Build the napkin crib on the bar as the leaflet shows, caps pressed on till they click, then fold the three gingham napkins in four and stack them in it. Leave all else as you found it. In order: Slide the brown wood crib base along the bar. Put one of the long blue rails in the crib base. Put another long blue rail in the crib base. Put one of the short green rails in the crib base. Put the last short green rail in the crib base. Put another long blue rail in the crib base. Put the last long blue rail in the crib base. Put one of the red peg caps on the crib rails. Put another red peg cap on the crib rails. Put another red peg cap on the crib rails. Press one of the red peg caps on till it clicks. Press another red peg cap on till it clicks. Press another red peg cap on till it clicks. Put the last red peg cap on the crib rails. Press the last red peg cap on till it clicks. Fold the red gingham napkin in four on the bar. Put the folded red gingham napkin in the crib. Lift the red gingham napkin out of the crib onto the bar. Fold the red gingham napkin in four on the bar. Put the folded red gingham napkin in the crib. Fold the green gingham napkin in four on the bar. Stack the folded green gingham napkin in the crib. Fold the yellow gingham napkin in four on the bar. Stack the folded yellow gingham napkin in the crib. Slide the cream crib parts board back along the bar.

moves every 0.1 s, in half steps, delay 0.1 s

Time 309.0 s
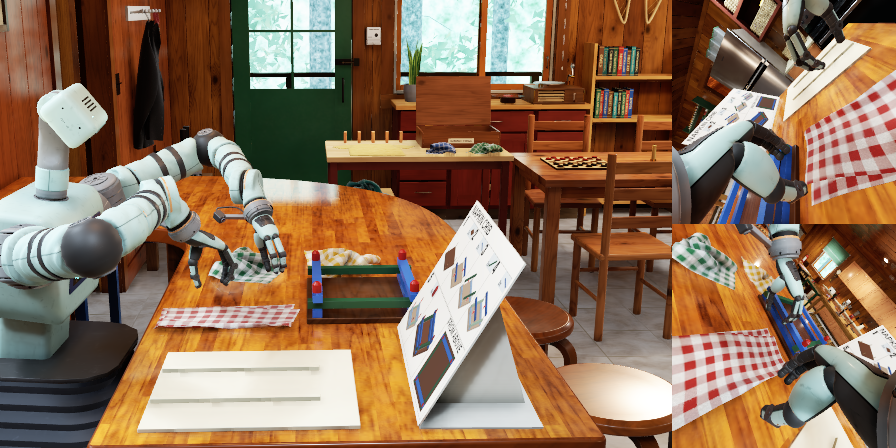C513 R437618648500600500588500548040t512513604i518565605m503566606e397577563 L464624686519597484457522588040t512487604i517434606m503434605e410573780

L511510479495524489500
L509508479495524489500
L509508479495524489500
L511510479495524489500
L511512479495524489500
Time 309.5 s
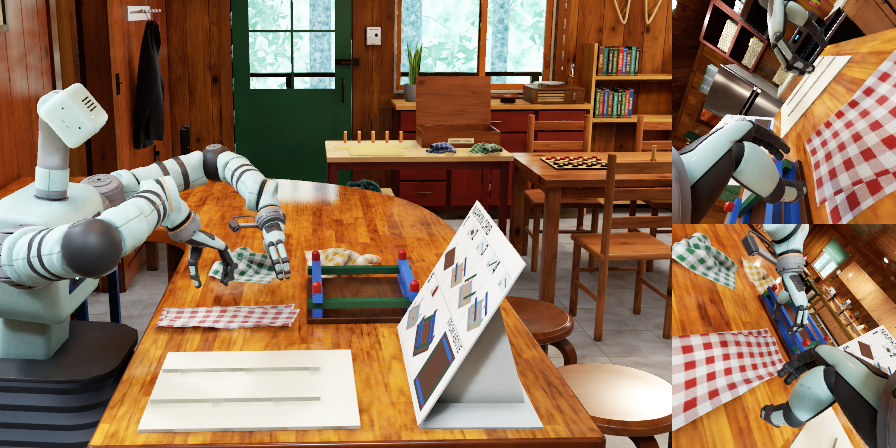C513 R437618648500600500588500548040t512513604i518565605m503566606e397577563 L469626680522594475481530594040t512487604i517434606m503434605e415583778

L513524479495520489500
L515538480497514490500
L514548482499508494500
L510548487
L505538493
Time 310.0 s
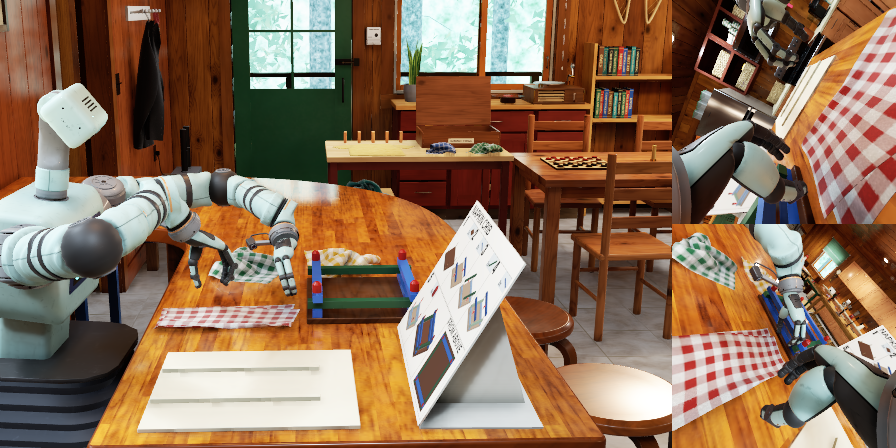C513 R437618648500600500588500548040t512513604i518565605m503566606e397577563 L474634675524591467499534594040t512487604i517434606m503434605e420598772

L503524494
L498512498
hold
L494498499
hold
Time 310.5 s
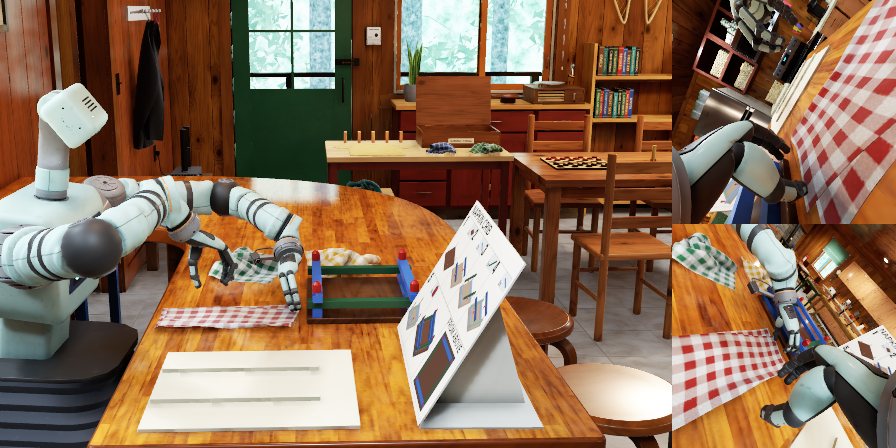C513 R437618648500600500588500548040t512513604i518565605m503566606e397577563 L476640673524591467499534594040t512487604i517434606m503434605e420602771

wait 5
L498498502
hold
hold
hold
L492502499
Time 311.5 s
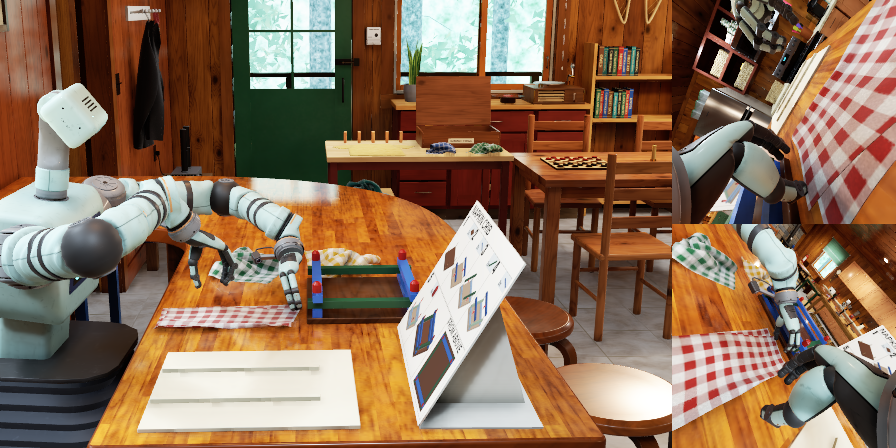C513 R437618648500600500588500548040t512513604i518565605m503566606e397577563 L476640673524591467499534594040t512487604i517434606m503434605e420602771

L488504498
L488504500
hold
L494502499
hold
Lt501501500
hold
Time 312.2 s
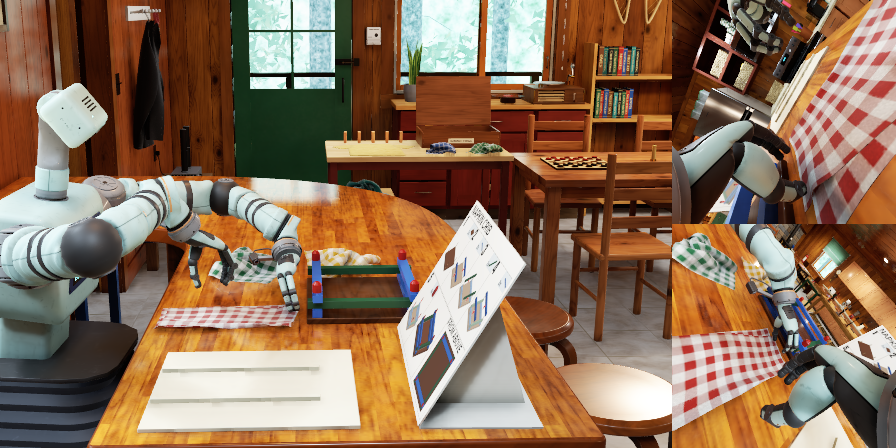C513 R437618648500600500588500548040t512513604i518565605m503566606e397577563 L475641673524591467499534594039t512486604i517434606m503434605e420602771

hold
L496502501t502501501
L497502506
L497504510t502502501
L497504512
L497504512t501506500
L496504514t501507500
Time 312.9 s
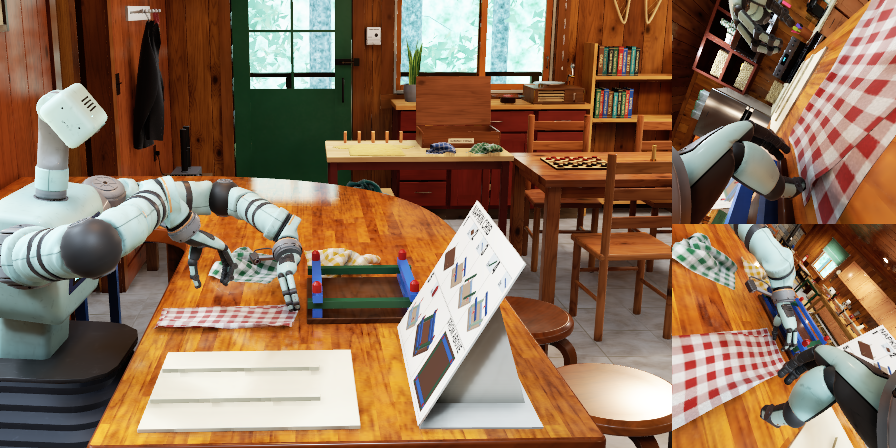C513 R437618647500600500588500548040t512513604i518565605m503566606e397577563 L475641675524591467499534594036t513482605i517434606m503434605e420603772

L496504514t501508500
L497506512t501509500
L497506512t501510500
L496506514t501511501
L498506514t501511501
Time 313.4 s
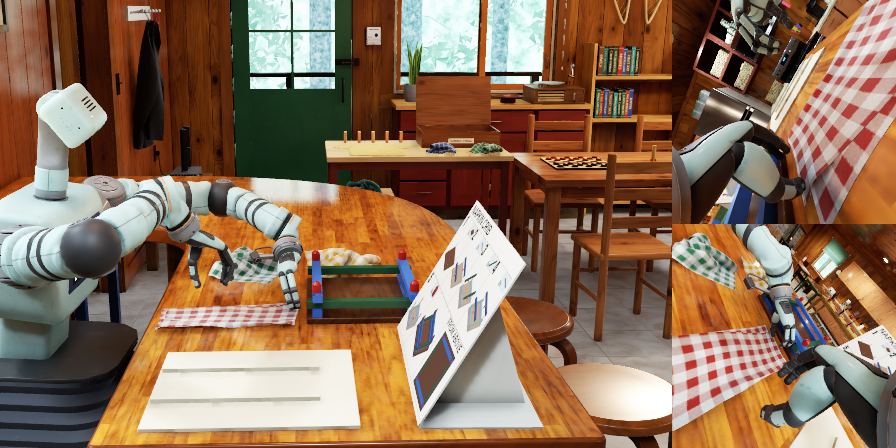C513 R436618647500600500588500548040t512513604i518565605m503566606e397577563 L475641678524591467499534594036t513483604i517434606m503434605e418604774

L498506514t501512501
L499508512t501513501
L497508508t501514501
L497506506
Lt501515501
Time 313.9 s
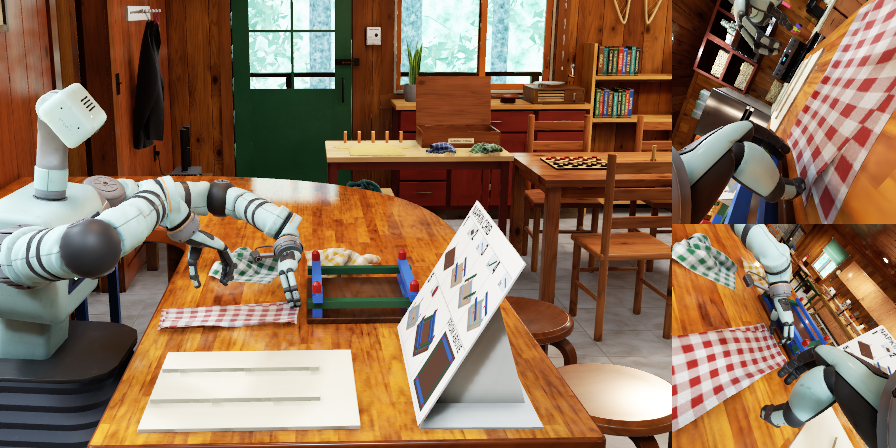C513 R436618647500600500588500548040t512513604i518565605m503566606e397577563 L475641680524591467499534594036t513483604i517434606m503434605e418604776

Lt501515501
Lt501515500
Lt501516500
hold
Lt502516500
R497500506 L494498503
R499504508502500500500 L490482503
R499508510504502502500 L486466502500496500500
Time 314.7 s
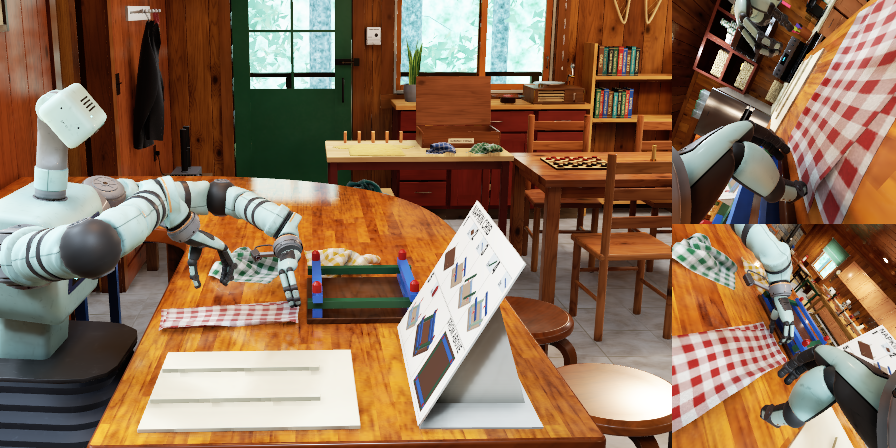C513 R437618647500600500588500548040t512513604i518565605m503566606e397577563 L475640680524591467499534594043t512490605i517434606m503434605e417603776

R499510510504502502500 L478452501500492502500t500498500
R499510510504500501500 L474458501501486506500t499489500
R499508510506500501500 L474478501501480508500t499488500
R503508510506502503500 L476492501501478510500
R505510511506502503500 L478498501501476510500t499496500
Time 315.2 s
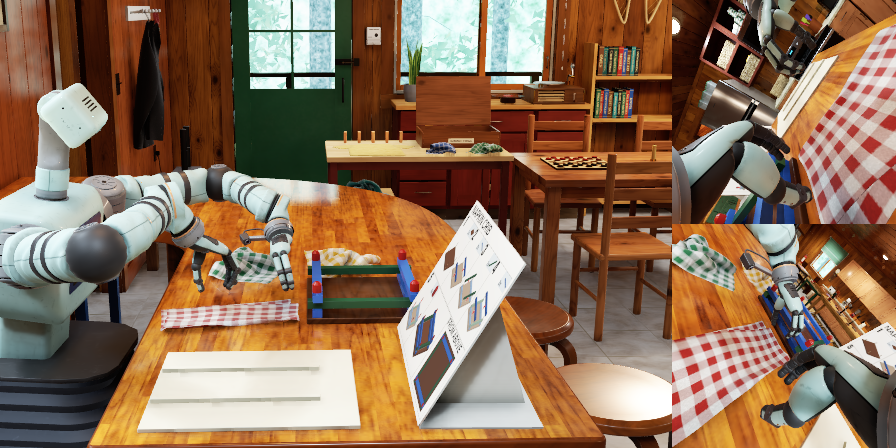C513 R438621650499600503588500547040t512513604i518565605m503566606e398579563 L471631681523592469489534593044t513491605i517434606m503434605e415594779

R505510511506502503500 L477500503501476510500
R503508510506502503500 L474500501503476510500
R501506510506500503500 L472500500502476512500
R501506510504500502500 L472500498500476512500e513490479
R503508510504502502500 L474500501501476510500e513490479
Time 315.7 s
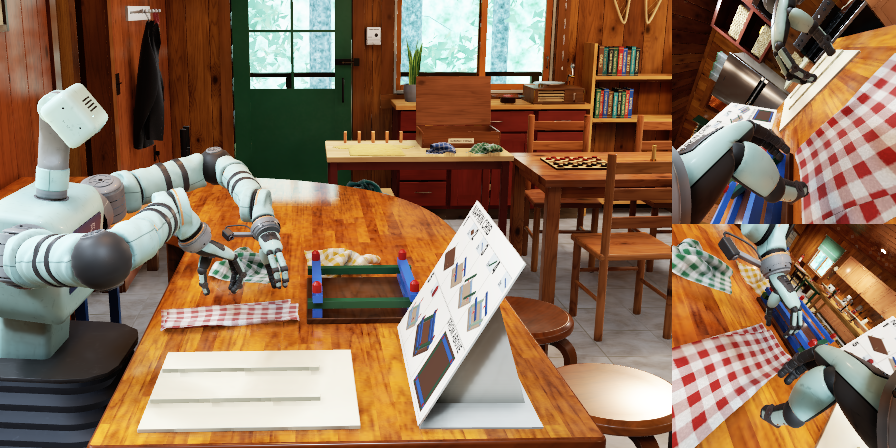C513 R440624652495600509589500546040t512513604i518565605m503566606e400582564 L466631682519595474465531589041t513488605i517434606m503434605e413583780

R502508512506502503500 L474502501502476512500e515498480
R502508512506502503500 L472504500502474514500e517504478
R502508512506500501500 L472500500500476512500e515500480
R500510514504500501500 L474500501501476510500
R500510516504502502500 L474502501501476510500
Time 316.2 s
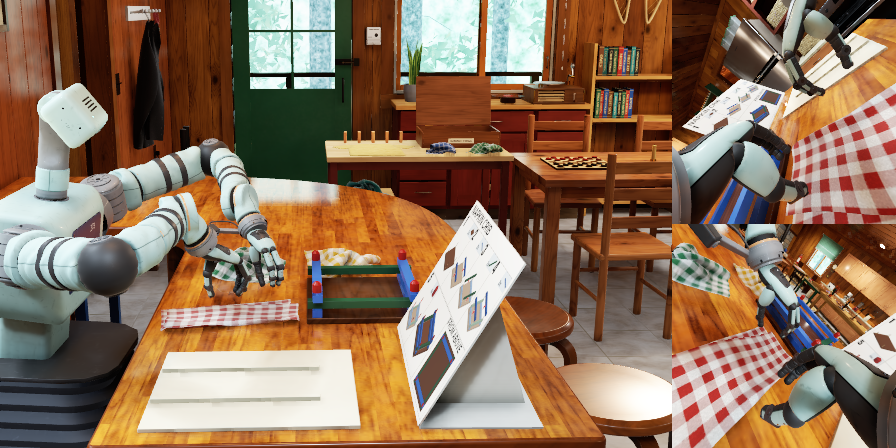C513 R442626655493599513589500545040t512513604i518565605m503566606e402585565 L461630683515597479443526578041t512488605i517434606m503434605e412579780

R498508516 L475500503500476512500
R498510516502500500500 L477500503500476512500
R496510516 L476502501500476512500
R494510515 L476500501500478512500
R494512513 L475500503501478510500
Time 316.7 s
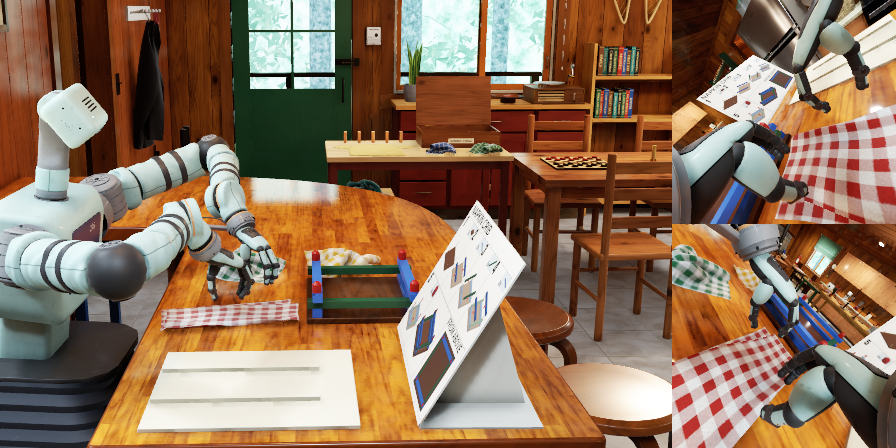C513 R443629658492598515590500544040t512513604i518565605m503566606e405587568 L456629684509598482424519562041t512488605i517434606m503434605e412576779

R497514510 L477500503501476510500
R495516507 L478500501500476512500
R495516507 L478498501502478512500
R495516505 L476498501502478512500
R494516503 L475500503501476510500
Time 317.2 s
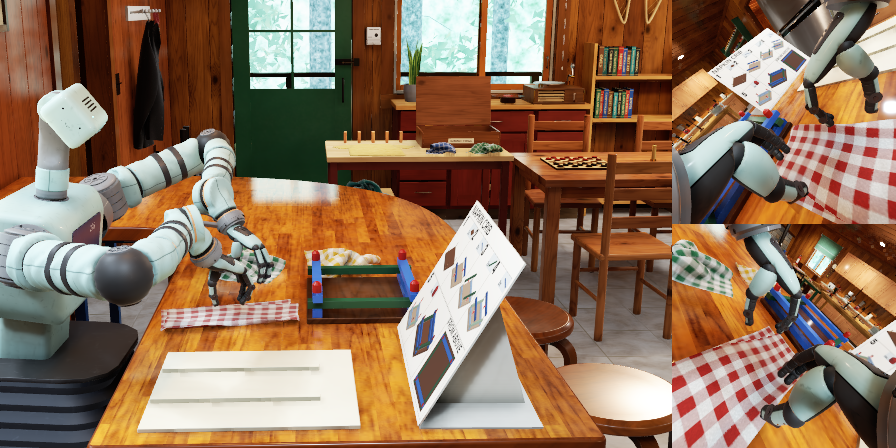C513 R443633661492598515590500544040t512513604i518565605m503566606e407590569 L451629686503599483411510544041t512488605i517434606m503434605e412572776

R494518503 L476500501501476510500
R494516503 L472500496500478512500
R496516501 L467512488501482510500
R496518501 L459532473
R494516501 L465544471
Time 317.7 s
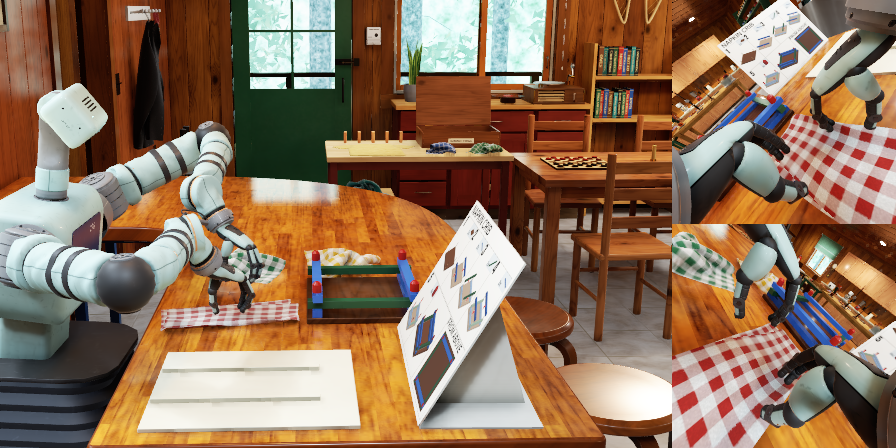C513 R443637661492598516590500544040t512513604i518565605m503566606e408593569 L445630685496599483403500525041t512488605i517434606m503434605e413567771

R494514503 L480552483e531544478
R496512503 L489546495500498500500e524542489
R496508503 L492534501
R494504503 L492522501
R494502503 L494510499
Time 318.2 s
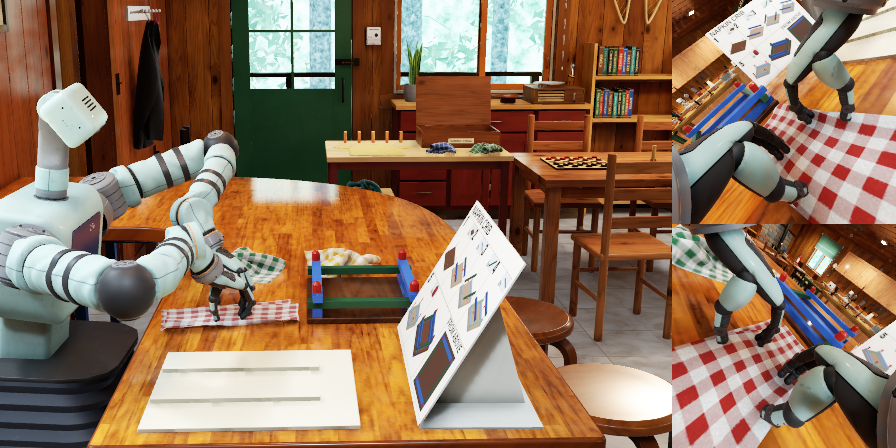C513 R443641661492598516590500544040t512513604i518565605m503566606e408596569 L441641682496599484403500523041t512488605i517434606m503434605e418572765

hold
hold
hold
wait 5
L490502497
R496502501
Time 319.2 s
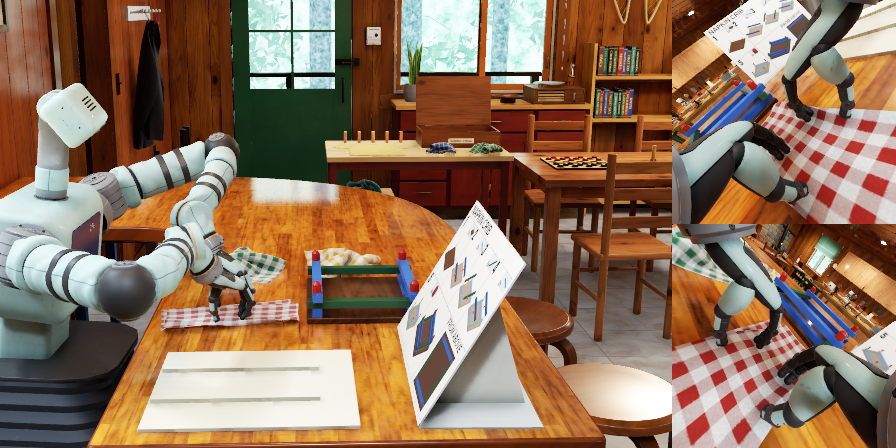C513 R443641661492598516590500544040t512513604i518565605m503566606e408596569 L441642682496599484403500523041t512488605i517434606m503434605e419573765

hold
hold
hold
R494504503500506500500 L494504497
R493510505500516500500 L494506497
R493512505500518500500
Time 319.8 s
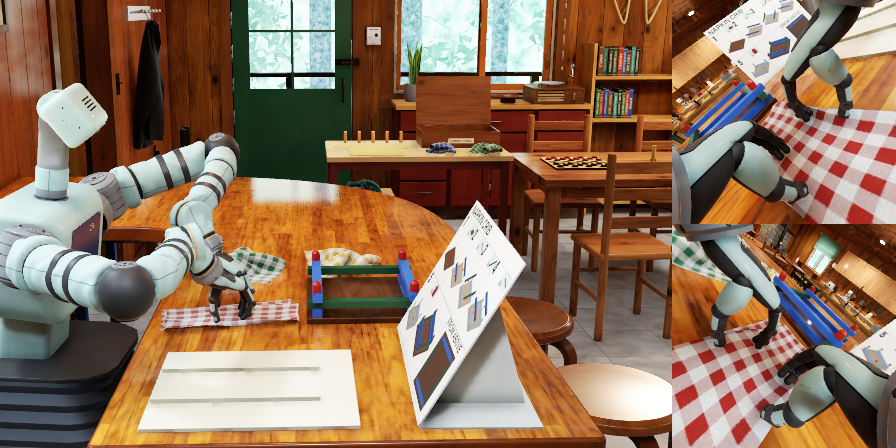C513 R443641660493598516590500543040t512513604i518565605m503566606e408596569 L441642682496599484403500523041t512488605i517434606m503434605e419573765

R493508505
R494508503 L492504499
hold
R494506503
L494506497
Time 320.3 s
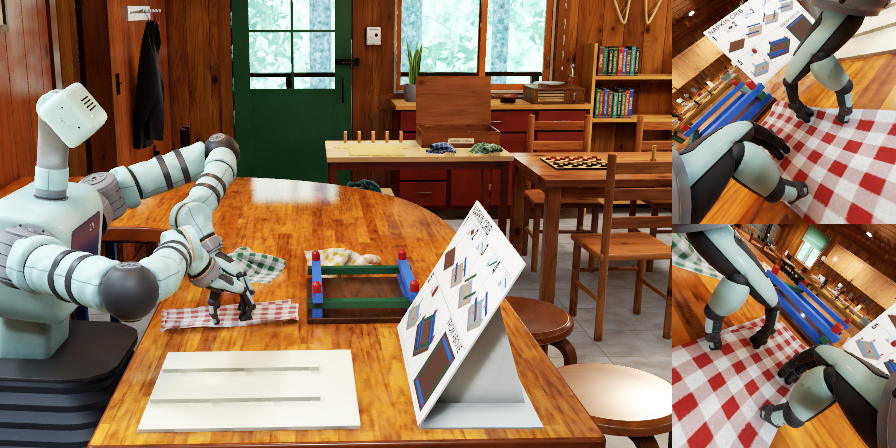C513 R443643661495598517594499535040t512513604i518565605m503566605e409597571 L441643682497599484403500523041t512487605i517434606m503434605e419573764

Rm501500500
Lm500500501
Rm501501501
Rm500501501 Lt500499500
hold
Rt500505500i500495500m500496501 Lt500495500i500506500m500505501
hold
Rt500505500i500495500 L492504499t500495500i500506500m500505500
Rt500504500i500494500m499496500 Lt500495500i500506500m500505500
Rt500504500i500495500m499496500 Lt500495500i500506500m500505500
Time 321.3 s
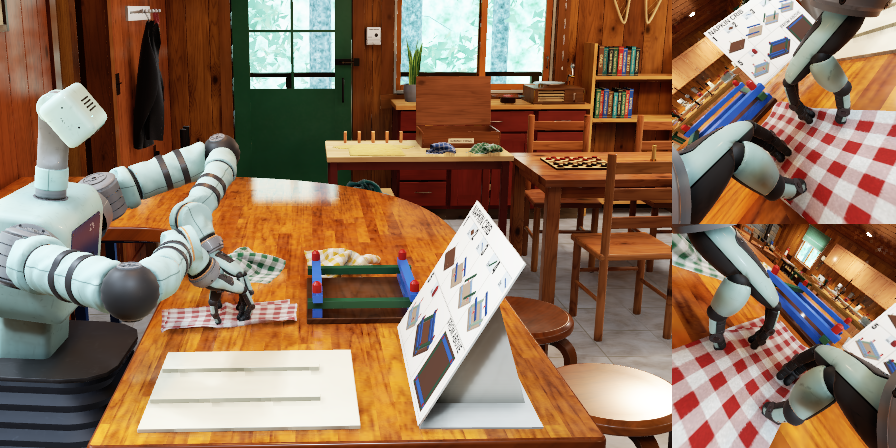C513 R443643661495598517594499535032t513517604i518561605m504562605e409597571 L441643682497599484403501523032t513483605i517440606m504438605e419573764

R494508503t500504500i500494500m499496500 Lt500495500i500506500m500505500
Rt500504500i500494500m500496501 Lt500494500i500507500m500505500
R494506501t500504500i500494500 L494506499t500494500i500507500m500505500
Rt500504500i500494500m500497501 Lt500495500i500507500m500505500
Rt500504500i500494500m500496501 Lt500494500i500507500m499505500
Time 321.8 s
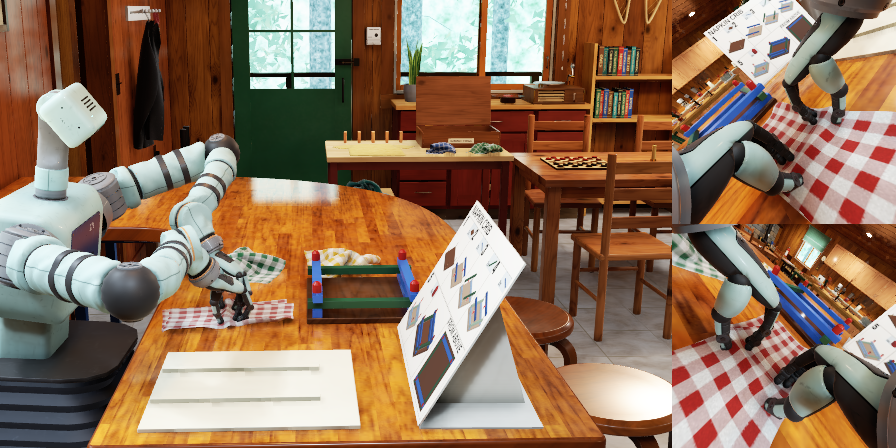C513 R443643661495598517593499536020t513522605i518552606m504558605e409597571 L441643682497599483403501523017t513476605i517449606m504443605e419573764

Rt500504500i500494500 L492506499t500494500i500507500m499503500
Rt500505500i500493500m499501501 Lt500494500i500508499m499500500
Rt500505500i500493499m499502500 Lt500493500i500508498
R494506499t500505500i500493498 Lt500492499
Rt500506500i500493498 Lt500491499i500503499
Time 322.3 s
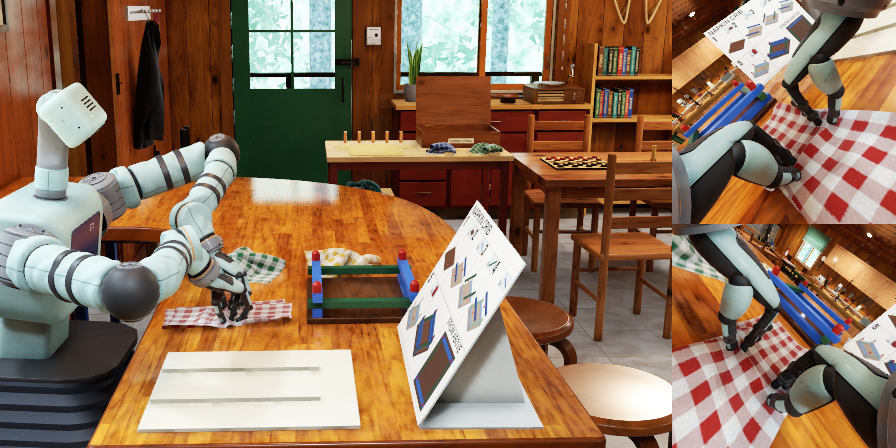C513 R443643661495598517593499536011t513527605i518545606m504556605e409597571 L441643681497599483403501523007t513470606i518456606m503445605e419573764

Rt500507499 Lt500489496i499508497m500503499
R498506502t500508499 Lt501479492i498515494m500507498
Rt500507498m500500501 Lt503470485i497522489m500510496
Rt501518493i498489495m500496499 Lt503468484i497522489m500509497
Rt503528487i497482491m500492498
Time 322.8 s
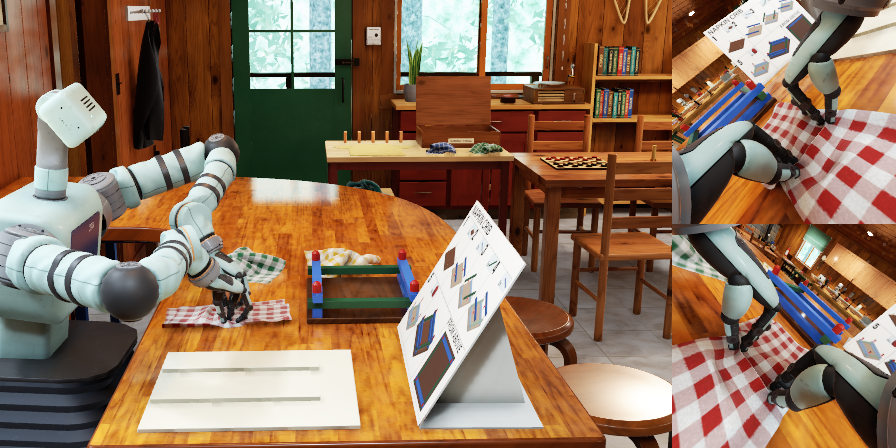C513 R443643661494598517593499536006t513530606i519541605m504557605e409597571 L441643682497599483403500523001t514467605i519457606m503450604e419573764

Rt503530485i496480489m500491497 Li496523488m501505498
Ri496481490 L494504499
hold
R496506501i496480489 L494506499
Rt506522488
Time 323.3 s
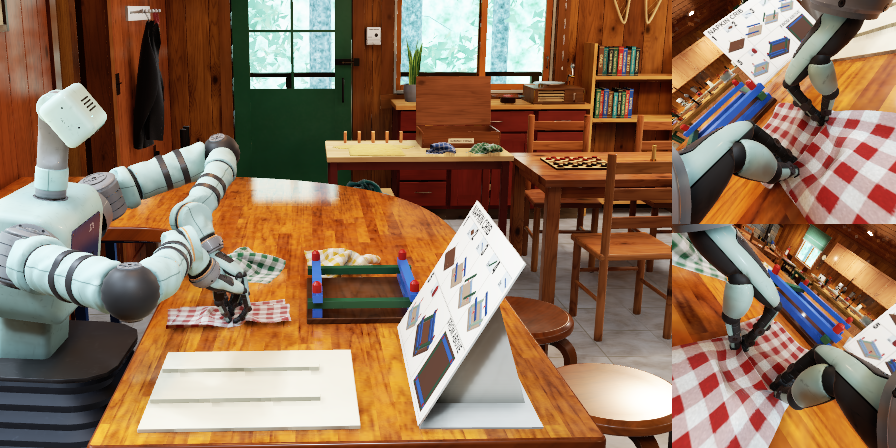C513 R443643661494598517594499535000t510540602i518540605m504551603e409597571 L441643681496599483403500523000t513466605i519456606m504452603e419573764

hold
R496506501
R496508501
hold
hold
hold
R496506501 L494506499
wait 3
R496508501
hold
hold
R496504501 L494502499
R496498501 L494498499
R496492501m500495499 L494492499
R496486501 L494484501
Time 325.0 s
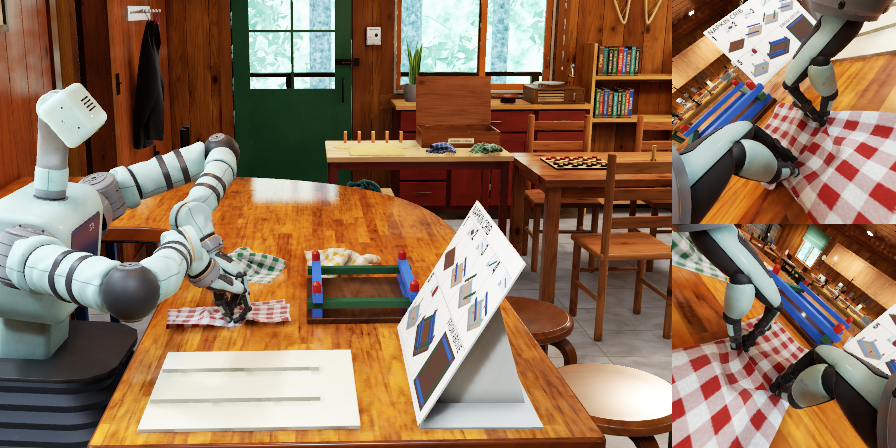C513 R443643661494598517594500535000t509541602i518538604m504552603e409597571 L441642681496599483403500523000t514466605i519455606m504453603e419573764

R494480501 L492480501
R492478501 L492478499
R494476501 L492476499
R496472499 L494474499
R496470499 L494472499
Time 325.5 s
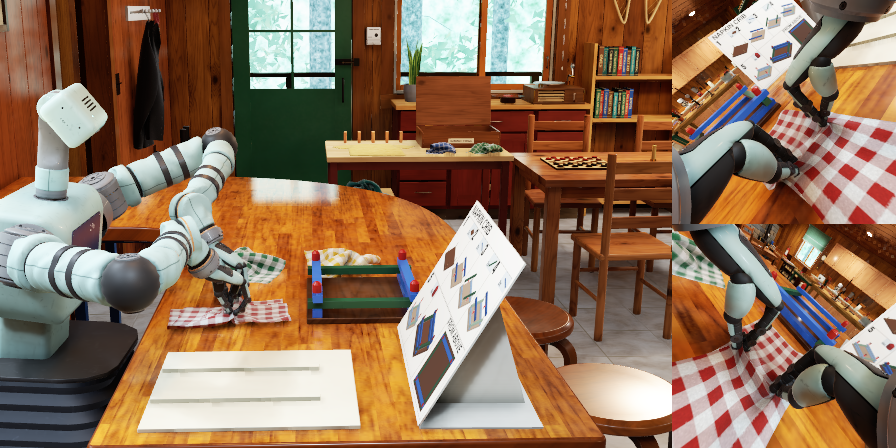C513 R443637661494598517594500535000t509542602i518538604m504552604e409593571 L441637681496599483403500523000t514466605i519455606m504453603e417569765

R496470501 L494470501
R496470501 L494470501
R496472501 L494474499
R496484501 L494484499
R496494501 L494494499
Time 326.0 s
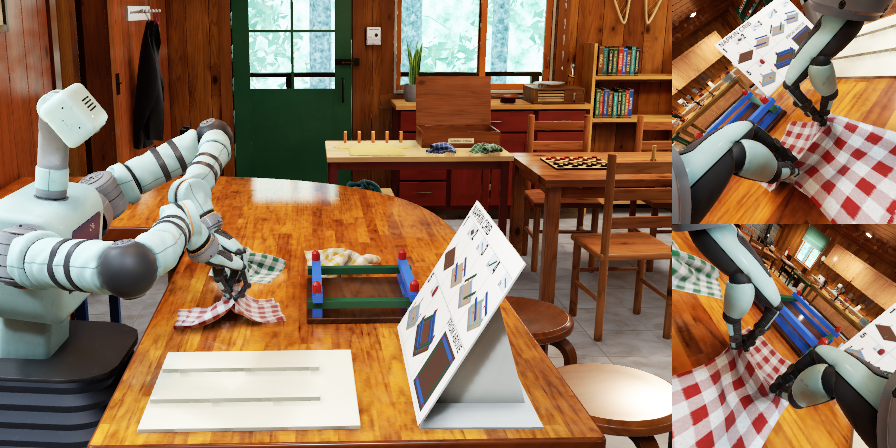C513 R443630661494598517594500535000t509542602i518538604m504552604e408587571 L441629681496599483403500523000t514466605i519455606m504453603e414564766

hold
hold
hold
hold
R494488501 L494488501
R494476501i498489493 L494476499
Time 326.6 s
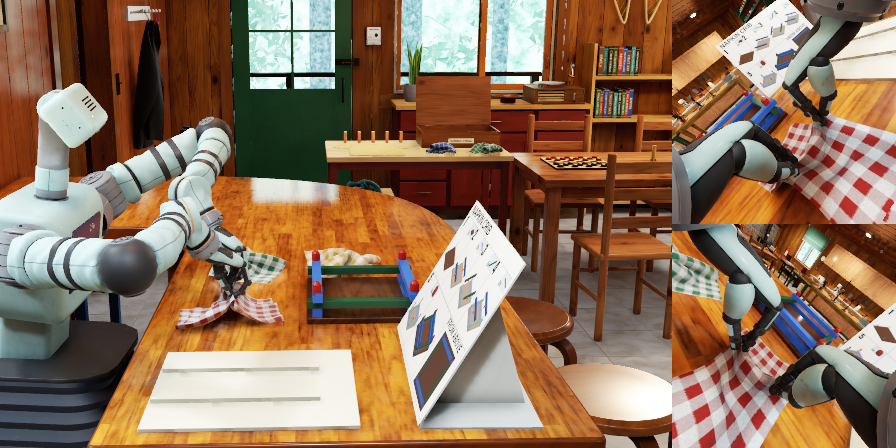C513 R443629661494598517594500535000t510544600i517532602m503553604e408586571 L441628681496599484403500523000t513466605i519455606m504453603e414563766

R494464503t506516491 L494464499
R494454503 L494456499
R496450503 L494454499
R498450504 L496454499
R499452504500502500500 L500454500500502500500
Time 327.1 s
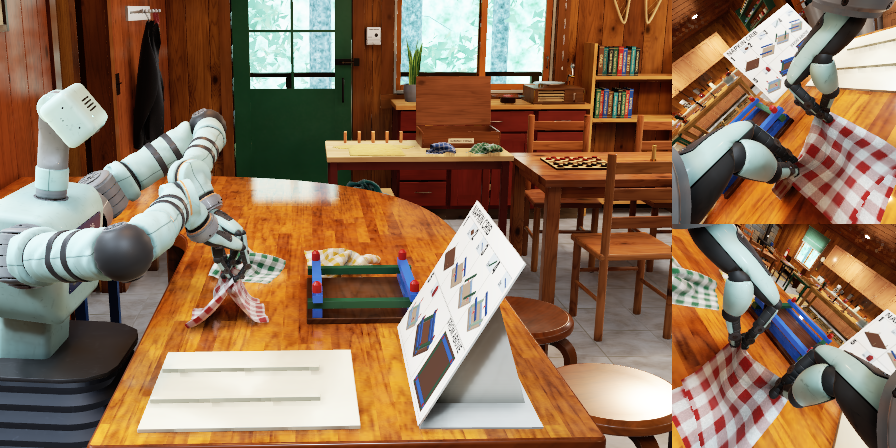C513 R443619661494598516594500535000t509545600i517531601m503553604e407580571 L441618682496599483403500523000t513466605i519455606m504453603e410558768

R503454506 L504454502
R507454511500500498500 L507456505500502498500
R509454511501500496500 L509456507501502496500
R511454511501502496500 L511456507501500496500
R511456511501502496500 L511458507501500496500
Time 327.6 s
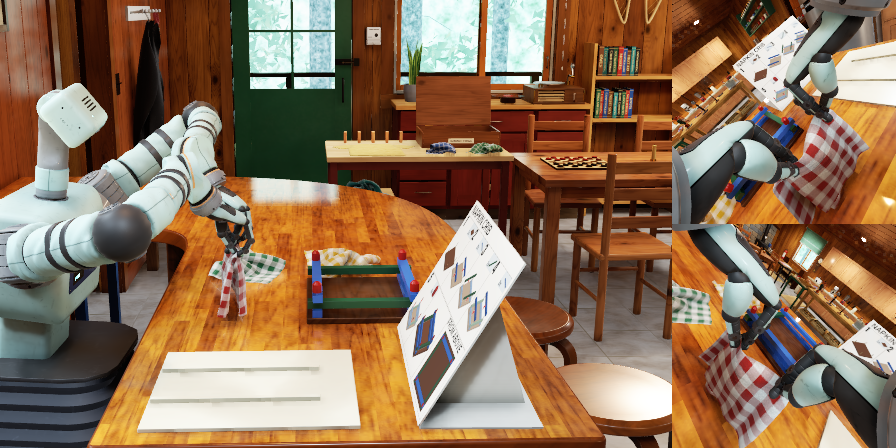C513 R446606662495599516594499535000t509545600i517531601m503553604e406573574 L444606683498599484403502525000t513466605i519455606m504453603e405554770

R509460511501502496500 L509462505
R505466509501500496500 L507468505500502498500
R503476506501500496500 L504478502
R501484506 L500484500500500498500
R498492504
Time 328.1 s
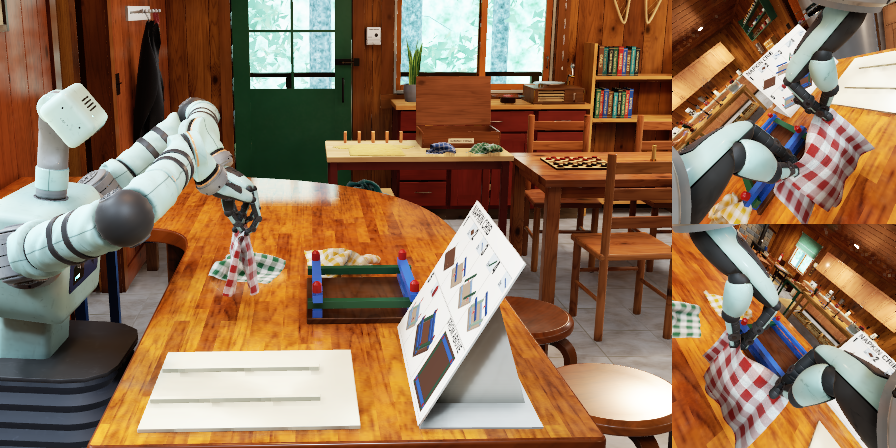C513 R449597664499599517594496533000t509545600i517531601m503553604e406568577 L447597685500599484403504525000t513466605i519455606m504453603e403552772

hold
R494498501
hold
hold
hold
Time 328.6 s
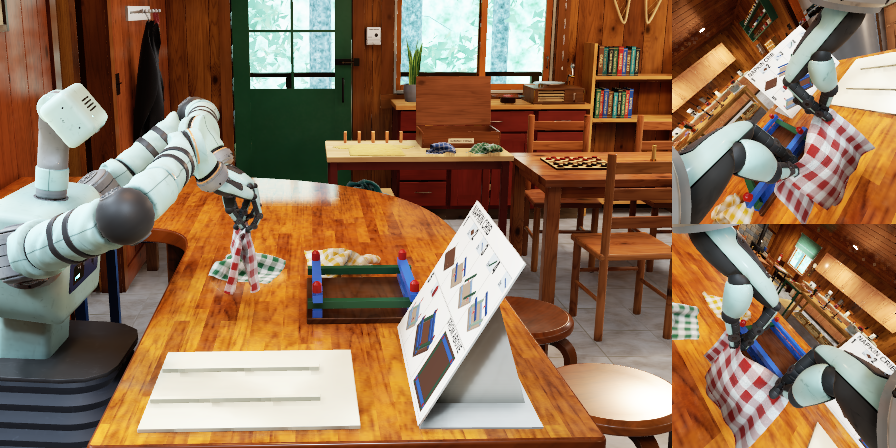C513 R450596664499599517594495533000t509545600i517531601m503553604e406568577 L448596685500599484403504525000t513466605i519455606m504453603e402552772

hold
hold
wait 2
L494498499
hold
L494498497
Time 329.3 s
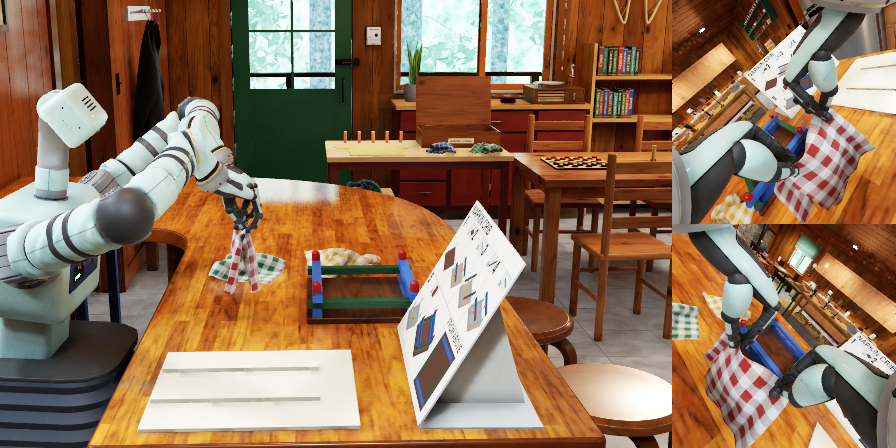C513 R450596664499599517594495533000t509545600i517531601m503553604e406568577 L448595685500599484403504525000t513466605i519455606m504453603e402552772

hold
hold
hold
R503504506 L504504502
R515512510500502498500 L513512506498502498500
R525518513501504496500 L525518509499504496500
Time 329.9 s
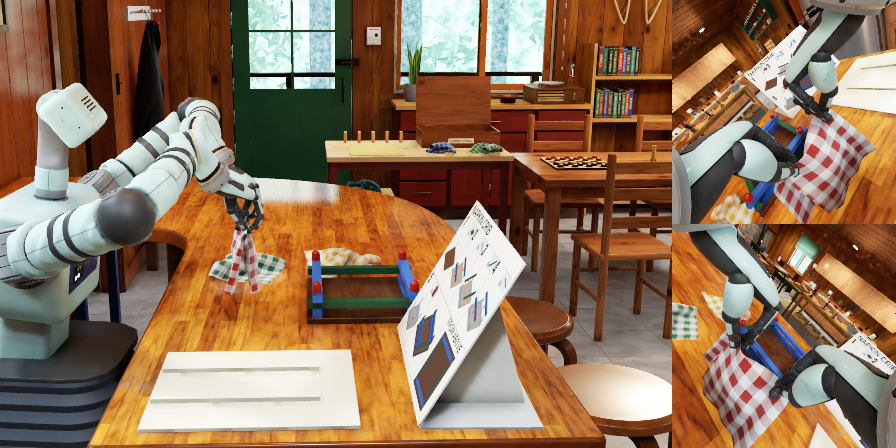C513 R451596665499599517594495533000t509545600i517531601m503553604e407568578 L449596686501599484403505525000t513466605i519455606m504453603e403552772

R530522518501504496500 L533522512501504496500
R534524518501502496500 L534524514501504496500
R532524516501502496500 L535526512
R528526516501504496500 L533526512501502496500
R525530513500504496500 L527530511500504496500
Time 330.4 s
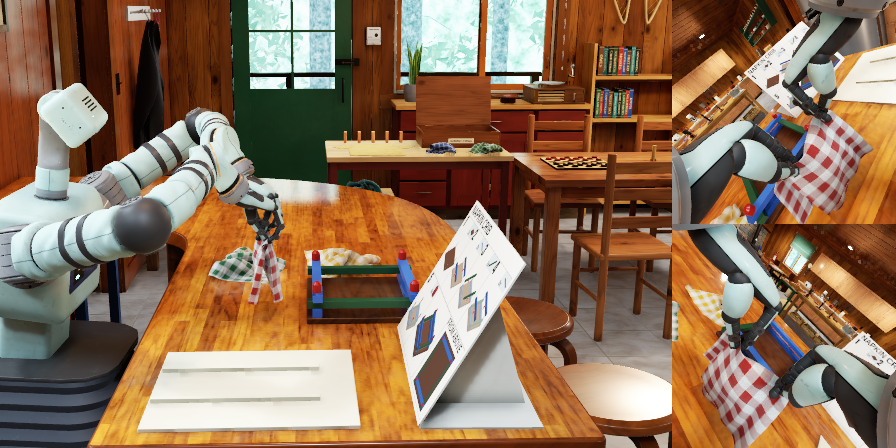C513 R461603669503599516595492530000t509545600i517531601m503553604e412572582 L460603689503599484405508529000t513466605i519455606m504453603e406559775

R509538509502502500500 L511536507
R493544505 L496542501500502502500
R479544503500500502500 L484546498500500504500
R471542502500500504500 L474544497499500506500
R466538502 L464540497
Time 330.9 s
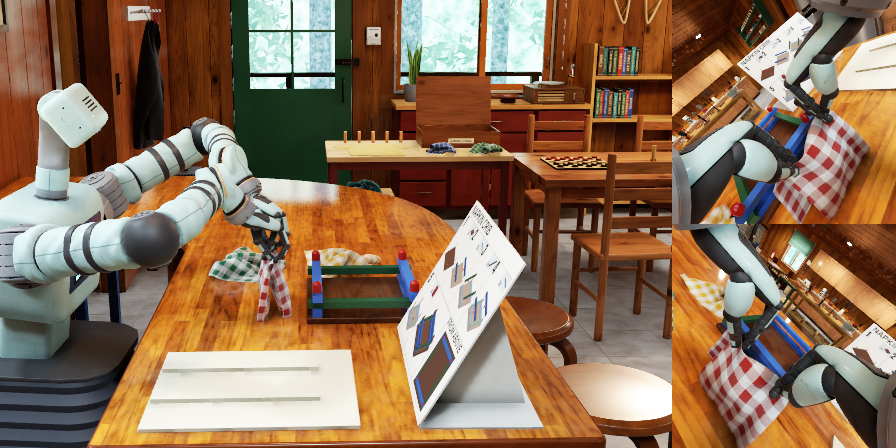C513 R462614670502599517596493529000t509545600i517531601m503553604e415579584 L462614691502599484405507530000t513466605i519455606m504453603e408565777

R462536501499500504500 L460536497499500504500
R460534501499500504500 L460534497
R460532499499500504500 L460536495499500504500e520522488
R460534499499500504500 L460536495e520522486
R460536499499500504500 L460536495501500504500e524532489
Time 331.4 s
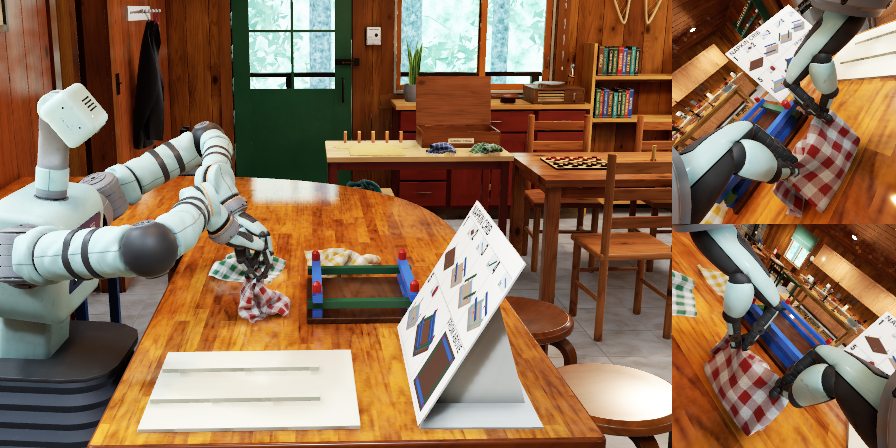C513 R453624670499599517596496529000t509545600i517531601m503553604e415582582 L452624691499599483405504530000t513466605i519455606m504453603e409568778

R462534501 L458536497501500504500e521530493
R462534501499500504500 L458536497499500504500
R460536501 L460536497499500504500
R460534501499500504500 L460536495
R464530501 L462532495501500504500
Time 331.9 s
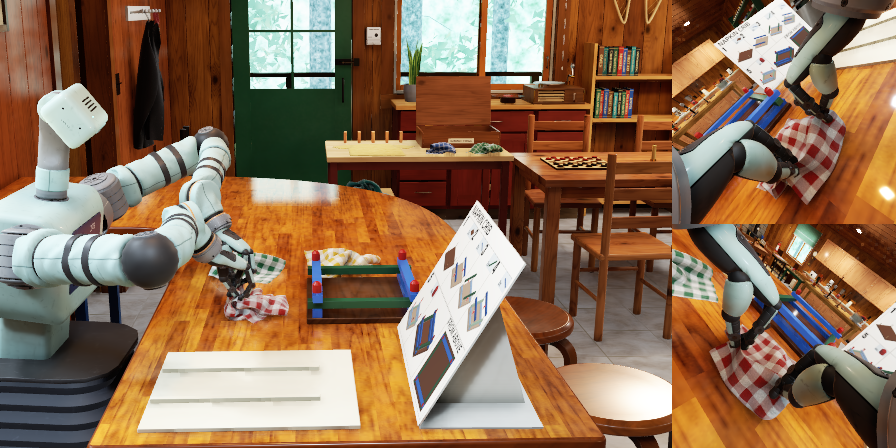C513 R443634670497599517596498529000t509545600i517531601m503553604e415586581 L443634690496599483405501530000t513466605i519455606m504453603e411571778

R469526502499500504500 L468526496
R475520503 L476520497
R482514502 L482514496
R488506502 L486508496
hold
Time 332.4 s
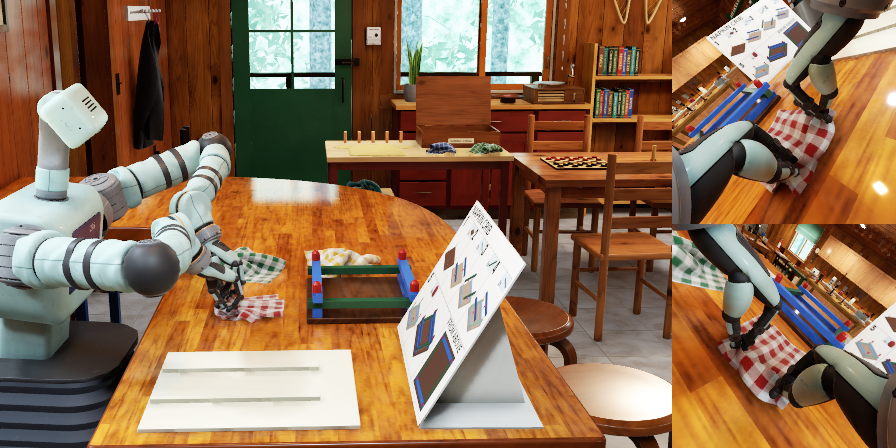C513 R438639669495598517596500529000t509545600i517531601m503553604e415590581 L437639690495599484405500530000t513466605i519455606m504453603e413574776

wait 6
L494502497
L494504497
hold
hold
hold
Rt506513493i499493496m500495498 Lt503473487i497521490m500502499
R494502503t504498500i501507502m500500499 Lt501489495i499504498m500496501
Rt503480504i502523505m500506501 Lt500509499i499490500m500489502
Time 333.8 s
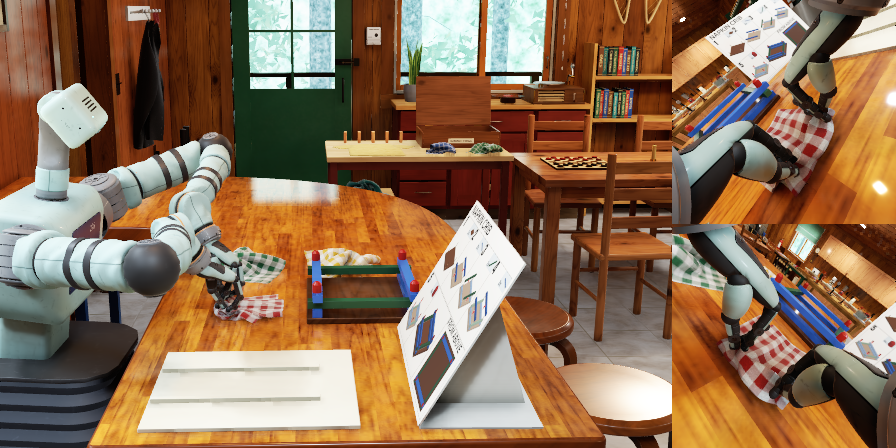C513 R438639669495598517596500529000t509545600i517532601m503553604e415590581 L437639690495599484405500530000t513466605i519455606m504452603e413574776

Rt503477504i502525503m500508501 Lt500517500i499485500m500488502
Rt503475504i502523503 Lt500520500i499483500m500490501
Rt502484502i499513501 Lt499512500i500490499m500496500
Lt500504500i500497499
Rt500497500i499503500
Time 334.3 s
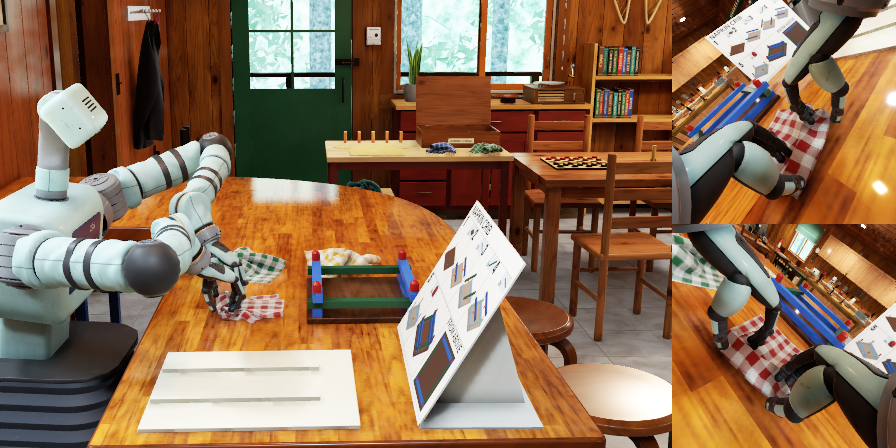C513 R438639669495598517596500529026t512521604i519558605m503561605e416590581 L437639690495599484405500530030t513482605i517439606m504439605e413574776

Lt500499500
hold
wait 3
R494484501 L494484497
R494466499 L496464501
R493452489496494498500 L500454516502504498500
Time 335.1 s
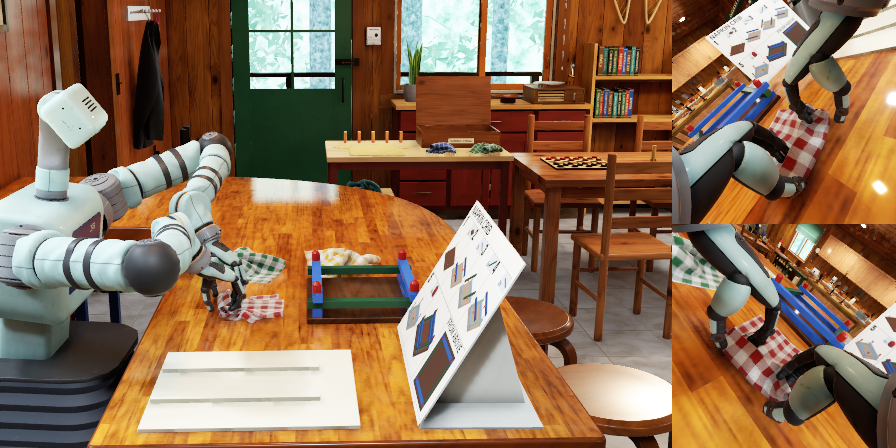C513 R438638669495598517596500529030t512518604i518561605m503561605e415589581 L437638690495599484405500530030t513482605i518439605m504439605e412573776

R493446477494488497500 L508452533506506497500
R494452465490484497500 L516460550510508497500
R498462453489482495500 L521468559510510497500
R498466449489480495500 L524474564511510495500
R498468449489478495500 L524478564513510496500
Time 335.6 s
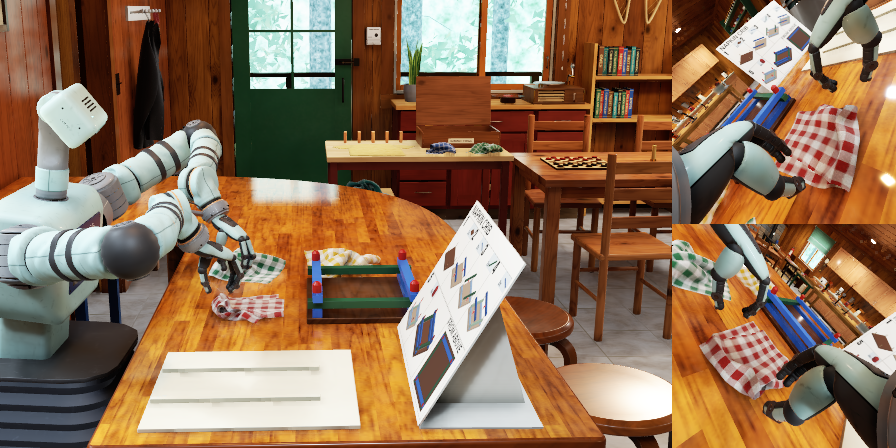C513 R438626661497599510592499539030t512518604i518561605m503561605e408580572 L442626701496599490407500536030t513482605i518439605m504439605e401568787

R498472453491480495500 L519480557513510496500
R497478461492484497500 L514482548511508495500
R497482473492490497500 L510486533506506497500
R496488483494494497500 L505490521504504499500
R497494494498496500500 L501496510
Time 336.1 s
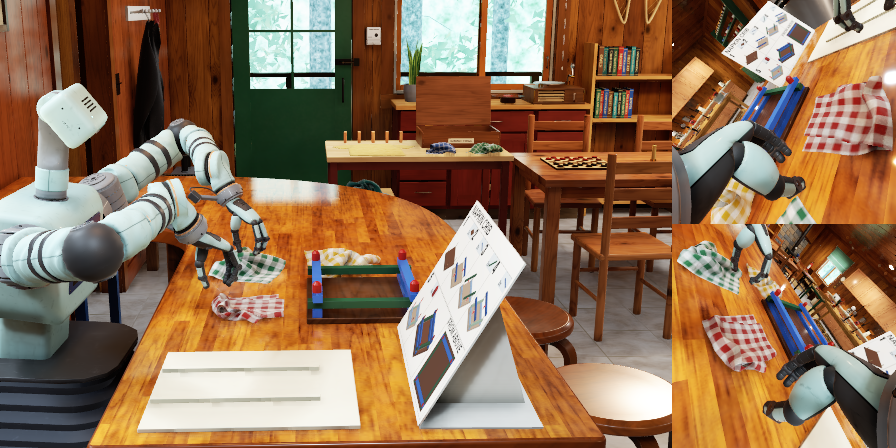C513 R439619649500600501584499554030t512518604i518561605m503561605e397578563 L448621716500600499410500544030t513482605i518439605m504439605e390569795

hold
L496500499
hold
hold
hold
hold
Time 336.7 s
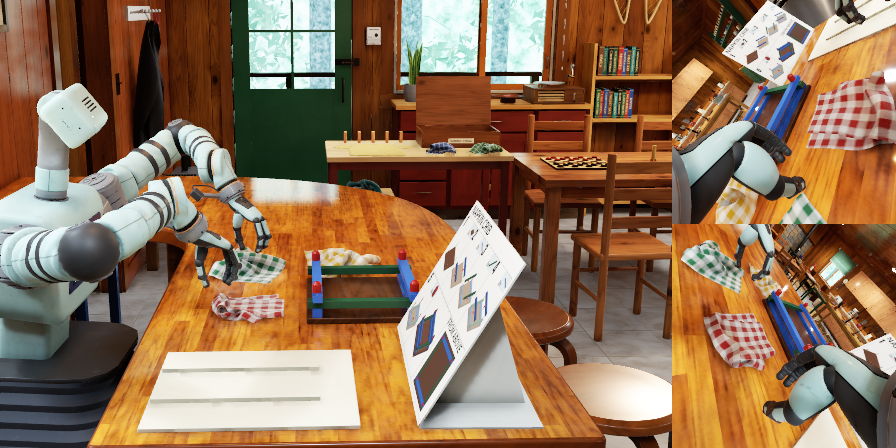C513 R439618648500600500583500555030t512518604i518561605m503561605e396578562 L448621718500600500410500544030t513482605i518439605m504439605e389569796

L497502494500494500500t500502500i500499500m500498500
L500504488500488500500
L502508484500484500500
L502510482500478500500
L503510480500476500500
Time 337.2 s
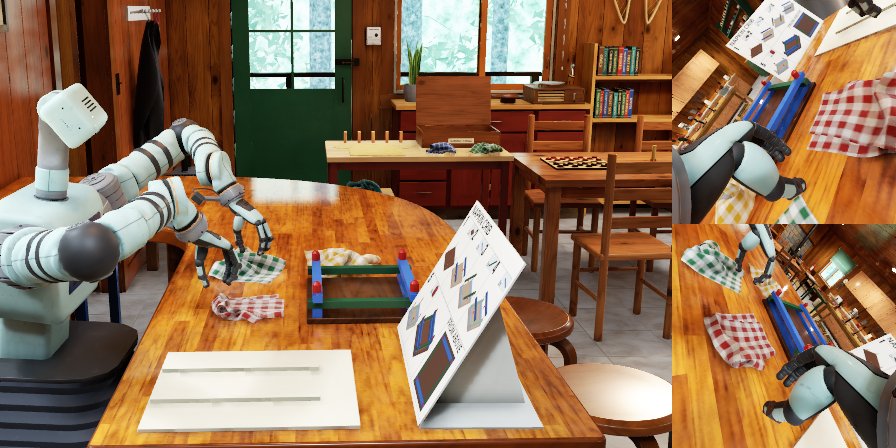C513 R439618648500600500583500555030t512518604i518561605m503561605e396578562 L450622715500600500406500535033t513484605i518438605m504438605e392568794

L503510480500476500500
L503510480500476500500
L503510480500476500500
L501510480500476498500
L501512480500476500500e547498449
